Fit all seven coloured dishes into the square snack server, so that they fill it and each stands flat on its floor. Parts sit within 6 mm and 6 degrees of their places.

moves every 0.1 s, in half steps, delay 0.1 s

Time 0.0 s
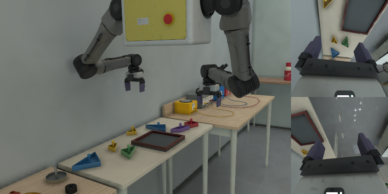C512 R582592626500600500583500444094e601550547 L481577670500600500583500444094e422533614

hold
L506504492
L517512479
L530524460
L544534444
L541532447
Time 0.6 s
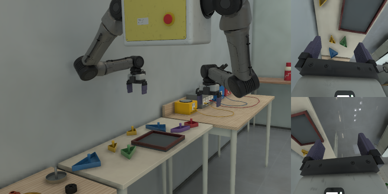C512 R582592626500600500583500444094e601550547 L487581663500600500583500444094e424536611

L529522463
L512510484
L505504495
hold
hold
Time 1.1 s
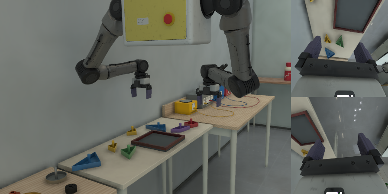C512 R582592626500600500583500444094e601550547 L491584658500600500583500444094e426539608

hold
B500500502
B500500507
B500500514
B501500521
B501500528
B501500535
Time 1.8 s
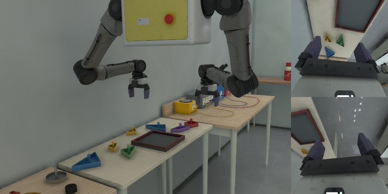C512 R578592629500600500585500448094e600550552 L485584656500600500585500448094e421539603

B501500542
B502500548
B502500554
B502499559
B503499564
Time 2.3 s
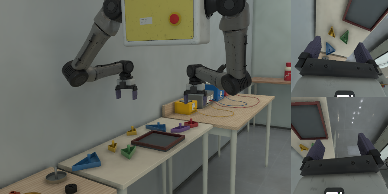C512 R561592638500600500593500463094e596550567 L465584649500600500593500463094e411539584

B503500569
B503499573
B503499577
B503499580
B503498583
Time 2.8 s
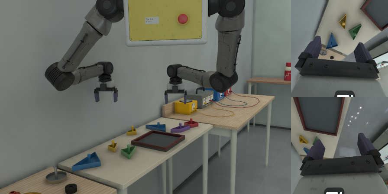C512 R533592646500600500599500488094e585550587 L437584631500600500599500488094e402539554

B503498585
B503498586
B503498587
B503498587
B503497587
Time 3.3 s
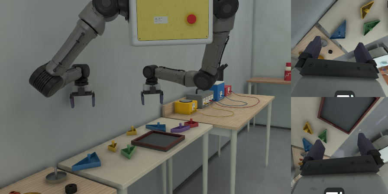C512 R499592646500600500598500520094e567550605 L412584602500600500598500520094e403539517

B503497586
B503497584
B502497581
B501497579
B501497576
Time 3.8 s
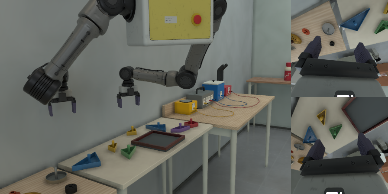C512 R468592635500600500587500549094e545550617 L399584567500600500587500549094e416539483

B501497573
B501498568
B501498563
B501498558
B501498553
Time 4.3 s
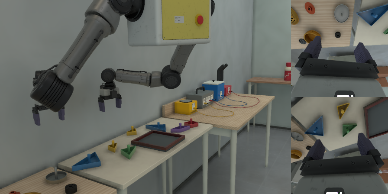C512 R446592619500600500572500569094e526550621 L396584535500600500572500569094e433539459

B500498546
B500499540
B500499533
B500499527
B500499520
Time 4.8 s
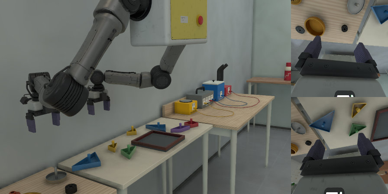C512 R435592606500600500561500579094e515550621 L399584516500600500561500579094e446539448

B500500513
hold
hold
hold
hold
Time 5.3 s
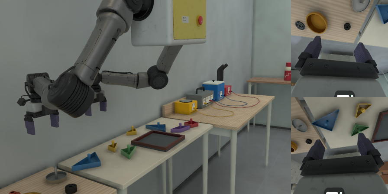C512 R433592604500600500558500581094e513550620 L400584512500600500558500581094e448539446

hold
hold
R500506500e500506500 L500506500e500506500
R500518500e500518500 L500518500e500518500
R500532500e500532500 L500532500e500532500
R500544500e500540500 L500544500e500542500
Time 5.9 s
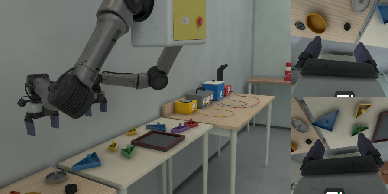C512 R433595604500600500558500581094e513554620 L400587512500600500558500581094e448542446

R500554500e501544498 L500554500e502546501
R500552500e501544498 L500552500e502544501
R500546500e500542500 L502546499e502542499
R500540500e500542500 L500540500e500542500
R500540500e500542500 L500540500e500542500
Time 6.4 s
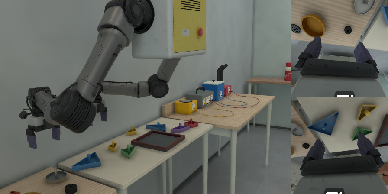C512 R433607604500600500558500581094e513565620 L400600512500600500558500581094e448554446

R500542500e500542500 L500540500e500542500
R500540500e500542500 L500540500e500542500
R500538500e500542500 L500540500e498542501
R500542500e500542500 L500542500e500542500
R500540500e500542500 L500540500e498542501
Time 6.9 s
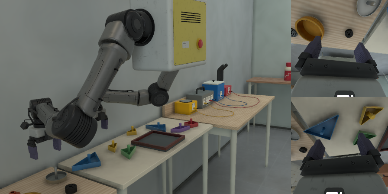C512 R434618604500600500558500581094e514576620 L400611512500600500558500581094e448565446

R500540500e500542500 L500540500e498542501
R500534500e499542502 L500534500e498540499
R500524500e499536502 L500524500e497534497
R500510500 L500510500
hold
